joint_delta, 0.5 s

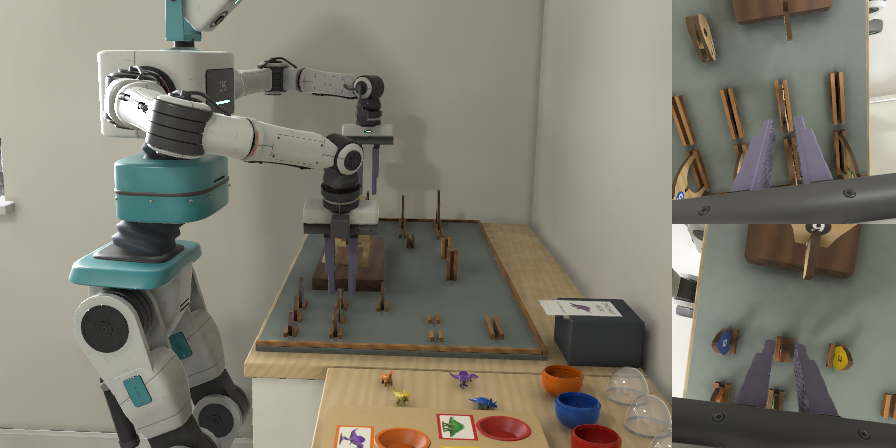R joints 83 59 -97 107 -86 68 -49, 429 -223 52, -2 26 -97, 100 7 0, 24. L joints 106 77 -109 106 -87 86 -57, 409 412 127, 0 0 -100, -100 -7 0, 24. Torso joints 361. Base. Camera 612 -1636 466, -13 97 -20, 99 14 1

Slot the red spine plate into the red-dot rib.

R493498498497494493499476 B500500500
